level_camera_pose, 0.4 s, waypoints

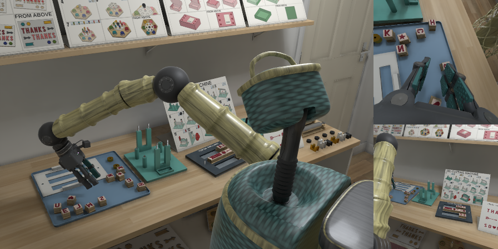R -338 821 1147, 53 85 3, 6 0 -100, 36. Camera 914, 1 45 89, 100 -3 0
R415705537553585503506500400036

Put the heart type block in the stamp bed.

R400708528553585499496501400036
